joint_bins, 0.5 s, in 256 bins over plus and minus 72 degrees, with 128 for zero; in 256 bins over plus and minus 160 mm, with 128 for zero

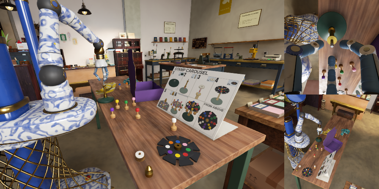R joints -95 13 -43 117 12 53 56, 267 314 1000, 0 1 -100, 98 -18 0, 39, tips 0 -27 147, 24 14 146, -24 14 147. Torso joints 532. Base. Camera 350 -720 1191, 20 93 -32, 97 -22 -4

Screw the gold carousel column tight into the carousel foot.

126 131 125 130 131 125 124 70 128 128 128 128 128 128 128 128 128 128 128 128 128
